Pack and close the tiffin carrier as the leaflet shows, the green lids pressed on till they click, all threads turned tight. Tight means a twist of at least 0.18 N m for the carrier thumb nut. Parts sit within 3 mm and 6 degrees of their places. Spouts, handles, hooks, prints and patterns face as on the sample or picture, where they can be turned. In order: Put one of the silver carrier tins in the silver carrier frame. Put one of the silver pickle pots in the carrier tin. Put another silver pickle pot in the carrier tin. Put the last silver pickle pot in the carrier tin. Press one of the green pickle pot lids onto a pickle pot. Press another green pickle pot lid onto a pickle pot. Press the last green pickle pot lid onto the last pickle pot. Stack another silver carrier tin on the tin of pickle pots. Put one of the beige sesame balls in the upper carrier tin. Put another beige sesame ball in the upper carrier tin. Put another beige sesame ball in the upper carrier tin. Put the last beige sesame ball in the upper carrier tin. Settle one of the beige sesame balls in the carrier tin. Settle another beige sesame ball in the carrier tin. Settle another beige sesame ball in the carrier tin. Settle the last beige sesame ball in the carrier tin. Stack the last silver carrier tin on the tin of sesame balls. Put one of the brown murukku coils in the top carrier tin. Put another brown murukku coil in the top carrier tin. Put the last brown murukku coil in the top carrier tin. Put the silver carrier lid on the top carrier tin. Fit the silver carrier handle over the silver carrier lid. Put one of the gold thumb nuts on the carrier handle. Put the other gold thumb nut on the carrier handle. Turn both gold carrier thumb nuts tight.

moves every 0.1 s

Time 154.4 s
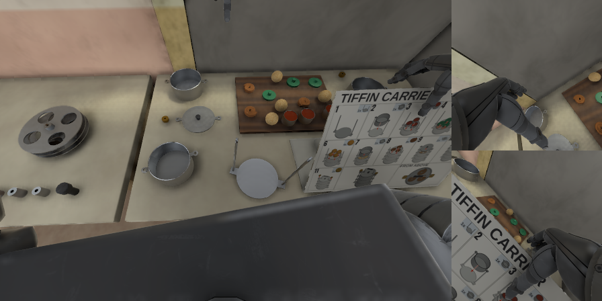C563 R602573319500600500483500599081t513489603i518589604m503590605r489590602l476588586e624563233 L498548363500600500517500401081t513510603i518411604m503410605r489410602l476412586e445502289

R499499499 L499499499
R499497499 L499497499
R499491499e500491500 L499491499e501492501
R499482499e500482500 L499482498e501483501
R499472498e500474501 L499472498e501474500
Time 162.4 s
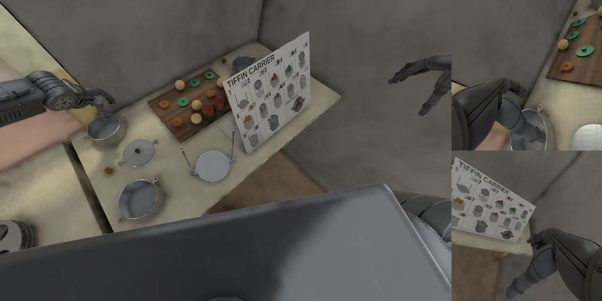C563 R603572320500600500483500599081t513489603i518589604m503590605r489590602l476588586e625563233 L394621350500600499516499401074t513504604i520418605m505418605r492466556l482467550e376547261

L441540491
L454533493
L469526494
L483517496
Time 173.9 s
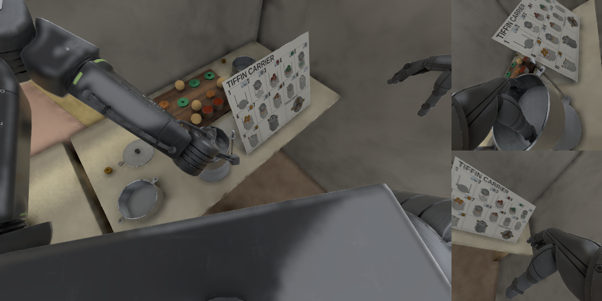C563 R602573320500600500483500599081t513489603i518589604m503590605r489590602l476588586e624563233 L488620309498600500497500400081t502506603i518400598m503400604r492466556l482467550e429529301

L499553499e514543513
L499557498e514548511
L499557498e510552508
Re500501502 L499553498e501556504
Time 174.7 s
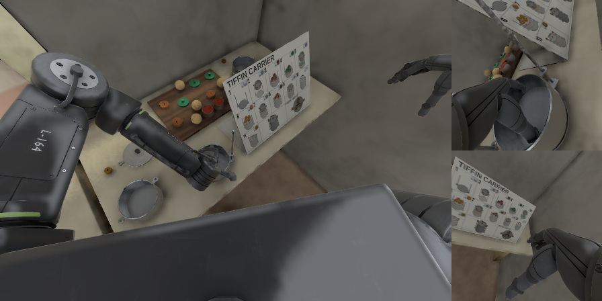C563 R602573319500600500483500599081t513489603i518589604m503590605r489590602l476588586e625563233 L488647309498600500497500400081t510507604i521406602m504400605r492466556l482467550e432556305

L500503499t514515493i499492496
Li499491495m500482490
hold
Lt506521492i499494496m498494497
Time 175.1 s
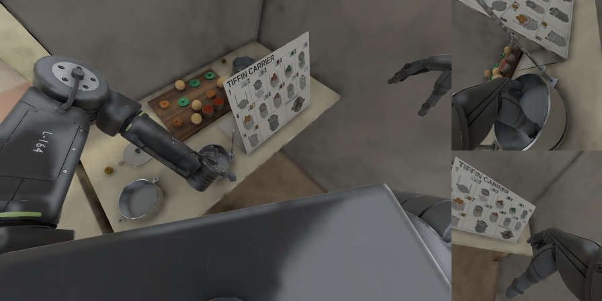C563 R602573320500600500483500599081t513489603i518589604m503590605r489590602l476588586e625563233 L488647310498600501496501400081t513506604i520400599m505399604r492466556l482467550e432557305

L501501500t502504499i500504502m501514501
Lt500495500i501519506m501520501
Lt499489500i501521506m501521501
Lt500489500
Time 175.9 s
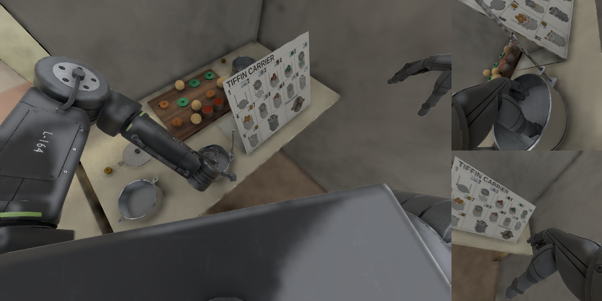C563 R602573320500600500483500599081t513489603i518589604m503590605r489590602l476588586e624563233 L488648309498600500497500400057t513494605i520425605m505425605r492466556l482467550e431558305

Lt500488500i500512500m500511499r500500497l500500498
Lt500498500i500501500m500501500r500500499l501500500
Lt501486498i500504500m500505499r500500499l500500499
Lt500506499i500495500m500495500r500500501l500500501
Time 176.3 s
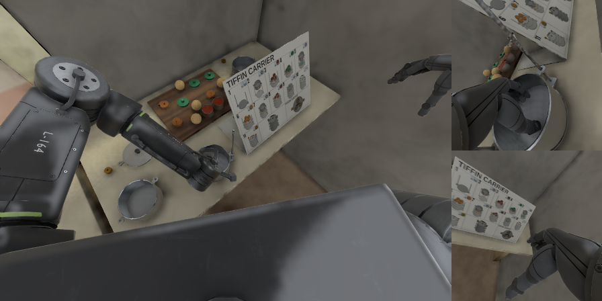C563 R602573320500600500483500599081t513489603i518589604m503590605r489590602l476588586e624563233 L488648309498600500497500400044t513487605i520429606m505431605r492466554l482467549e431558305

Lr500500501
hold
hold
hold
L499498499
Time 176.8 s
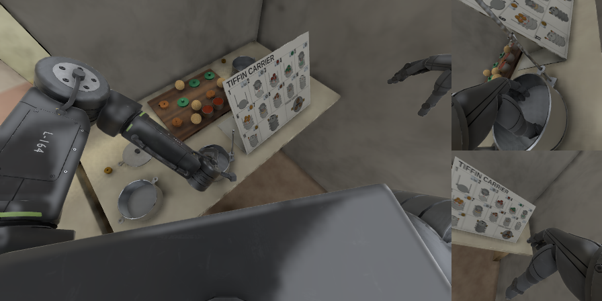C563 R602573320500600500483500599081t513489603i518589604m503590605r489590602l476588586e624563233 L488648309498600500497500400056t513495605i520426606m505427605r492466555l482467550e431558305

L499490499
L499480501
Re500500501 L498466507500500498500e490472499
L497455515500500497500e483462496
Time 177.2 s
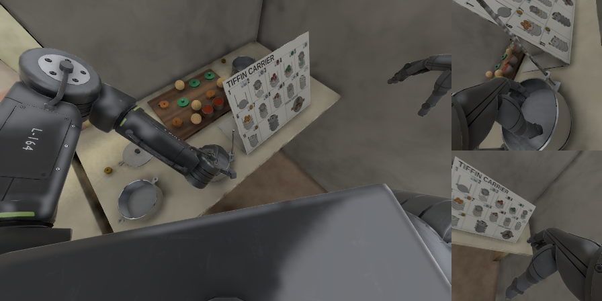C563 R602573320500600500483500599081t513489603i518589604m503590605r489590602l476588586e624563233 L488642310499600500497500400056t513495605i520426606m505427605r492466555l482467550e430554305

L495451529500500495500e470465491
L493453542500500494500e462472487
Re500499500 L490460553500499492500e462478485
L489466560500499491500e467481486
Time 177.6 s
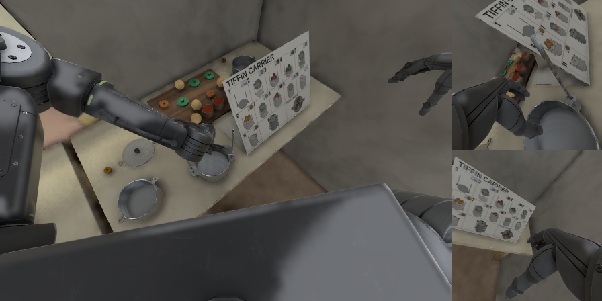C563 R602572320500600500483500599081t513489603i518589604m503590605r489590602l476588586e624563233 L486628323505600500497500400056t513495605i520426606m505427605r492466555l482467550e420544302

L488475565500499490500e476486489
L488484567500500489500e483494492
L488495569501499489500e490502496
L488506569501499489500e499512501
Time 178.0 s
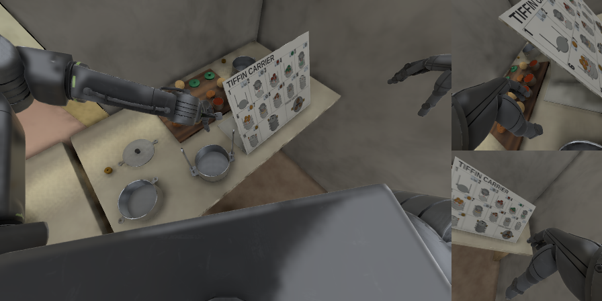C563 R602573320500600500483500599081t513489603i518589604m503590605r489590602l476588586e624563233 L484624343516599499498499400056t513495605i520426606m505427605r492466555l482467550e414541299

L488517568501499489500e506522505
L488525565501499489500e511527507
L488528561501499490500e516531509
L490528555501499491500e516537507
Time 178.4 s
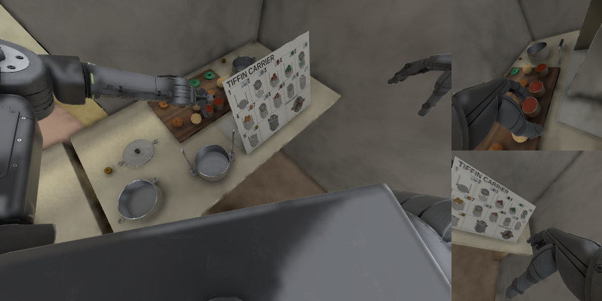C563 R602573319500600500483500599081t513489603i518589604m503590605r489590602l476588586e624563233 L481630363526596499499499400056t513495605i520426606m505427605r492466555l482467550e417548300

L492524541e514534505
L495520526501500496500e512528504
L497515513e508519502
L498511506e507512502
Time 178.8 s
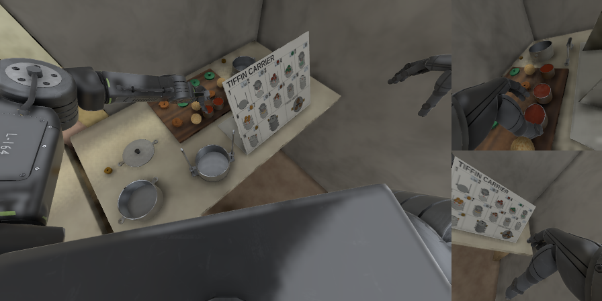C563 R602573319500600500483500599081t513489603i518589604m503590605r489590602l476588586e624563233 L480636372531595499498499400056t513495605i520426606m505427605r492466555l482467550e421556302

L499507502e505506501
L499504501
hold
hold
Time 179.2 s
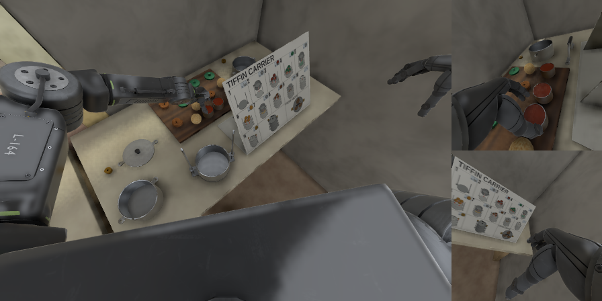C563 R602573319500600500483500599081t513489603i518589604m503590605r489590602l476588586e624563233 L480638373531595499499500400056t513495605i520426606m505427605r492466555l482467550e422558302

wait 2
Li500499500m500501500
L499500499500500499500t500504500i498495500m499510498
Lt500509500i496490500m499528484
Lt500513499i495487498m499533469
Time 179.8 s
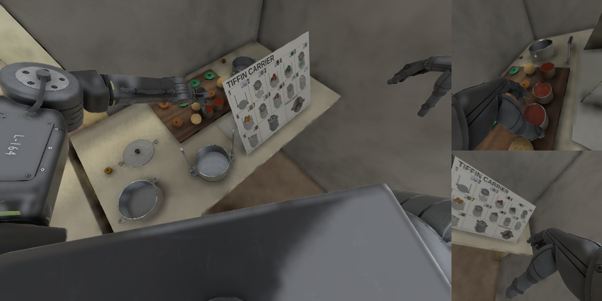C563 R602573319500600500483500599081t513489603i518589604m503590605r489590602l476588586e624563232 L479638373531595499499500400056t513501605i517419606m505446597r492466555l482467550e422558302

Lt500512499i495490498m500526464
hold
L500499498m501503489
Lm501501495
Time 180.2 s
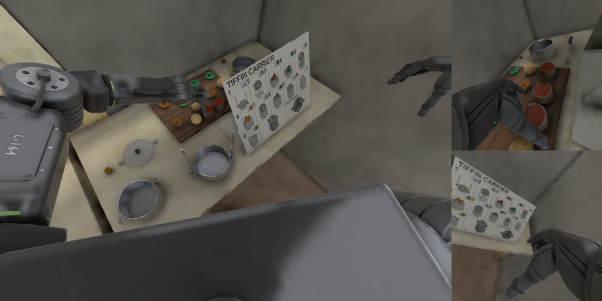C563 R602573319500600500483500599081t513489603i518589604m503590605r489590602l476588586e624563233 L480638373531595499499500400060t513510603i513411604m505464566r492466555l482467550e422558302

Lm500500496
Lm500500497
L499500499t500493501i499507501
L499507499t500491501i499510501
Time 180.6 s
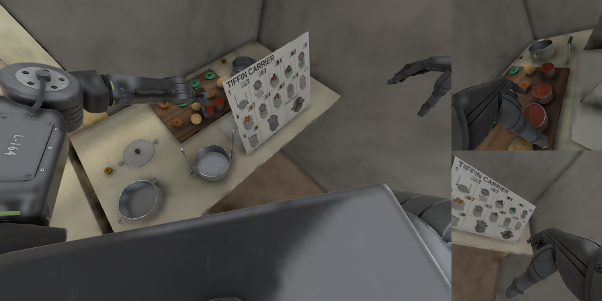C563 R602573319500600500483500599081t513489603i518589604m503590605r489590602l476588586e624563233 L480638373531595499499500400055t513507604i513415605m505464563r492466555l482467550e421558302

L499515500500499500500e503517499
L499521499t500494500i500507500e503525498
L499522499t500495500
L499516499t500495501i500506501
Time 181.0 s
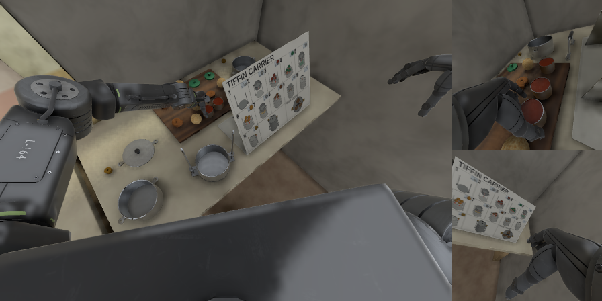C563 R602573319500600500483500599081t513489603i518589604m503590605r489590602l476588586e624563233 L479644373531595499499499400042t513499604i513424605m505464563r492466555l482467550e422563301

L499509499t500486500i501514500m500500498r500500498l501500499
Lt500499500i500501500m500500499r500501500l501500500
Li500497500m501500500r500500501
Li500492500m500500501r500500501
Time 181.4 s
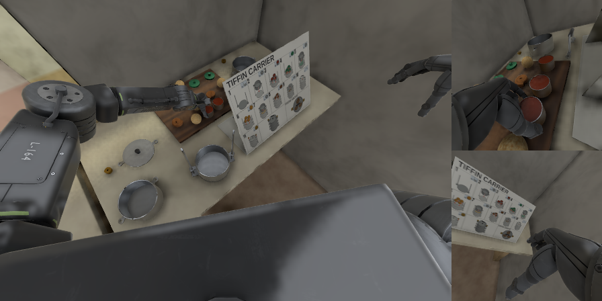C563 R602573319500600500483500599081t513489603i518589604m503590605r489590602l476588586e624563233 L479646373531595499499500400038t513495605i513427605m505464562r492466555l482467550e423566301

Li500497500
Lt500498500i500503500
Lt500495500
Li500505500
Lt500496500i500504500
Lt500497500i500504500
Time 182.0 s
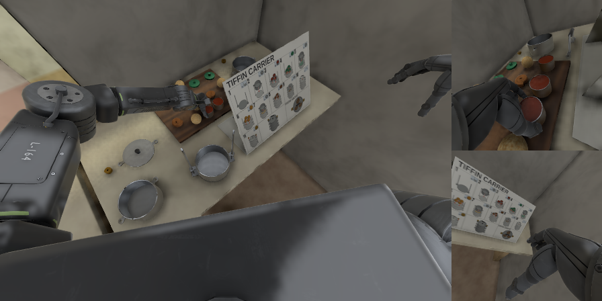C563 R602573319500600500483500599081t513489603i518589604m503590605r489590602l476588586e624563233 L479646373531595499499500400032t513492605i513430605m505464562r492466555l483467550e423566301

Lt500497500i500505500
Lt500497500i500505500
Lt500499500i500501500
Lt500495500i500505500m500500499r500500499l500500499
Lt501492499i501507499m500500497r500500497l500500498
Lt501491499i501508499
Li501508499m500500497l500500498
Lm500500497r500500498l500500498
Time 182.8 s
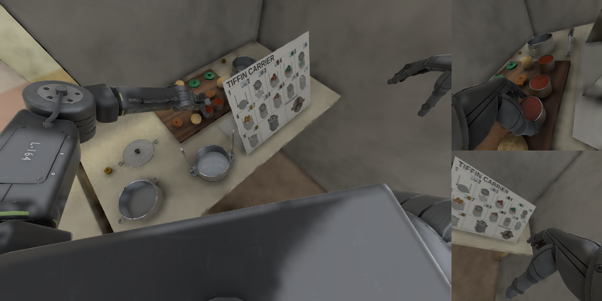C563 R602573319500600500483500599081t513489603i518589604m503590605r489590602l476588586e624563233 L479646373531595499499500400029t513490604i513433605m505463559r492466553l482467548e423566301

Lr500500498
Lm500500497r500500498l500500498
hold
Lm500500498r500499498l500499498
L500498498
L500490495
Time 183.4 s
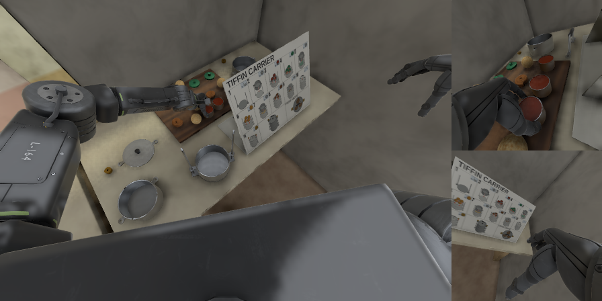C563 R602573319500600500483500599081t513489603i518589604m503590605r489590602l476588586e624563232 L480646373531595499499500400029t513490604i513433605m505463555r492466549l482466545e423566301

L502480489
L505469475500501500500m500499499r500499499
L508461460501502500500
L511457448500503500500e466474488
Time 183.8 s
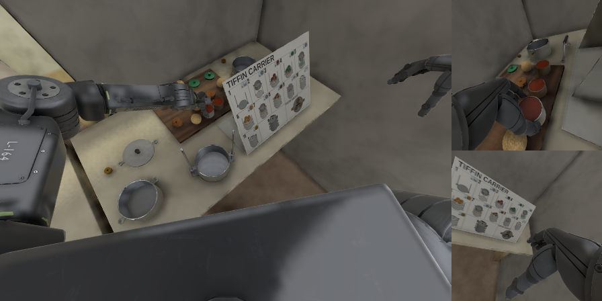C563 R602573319500600500483500599081t513489603i518589604m503590605r489590602l476588586e624563232 L481637366531595500499500400029t513490604i513433605m505463554r492465549l482466544e417562300

L513453441500504500500e469472488
L514455437500504500500e473473488
L516459433500504499500e476477488
L516469429500504499500
